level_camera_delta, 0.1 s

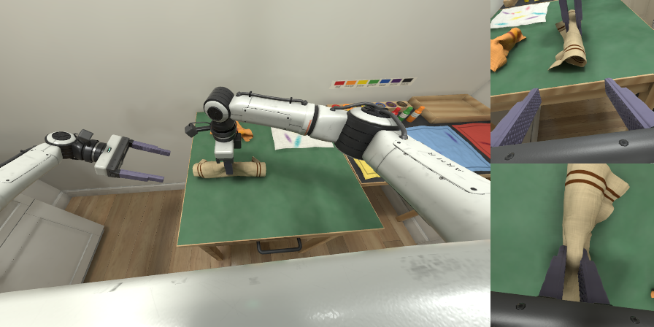R -56 484 326, 0 100 0, -2 0 100, 17. L -285 467 327, 88 47 7, 8 0 -100, 100. Base. Head -6 54. Camera 1323, 0 81 58, 100 0 0

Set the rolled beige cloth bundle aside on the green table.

R500494500500500500496 L500500500 B500500500 E499500
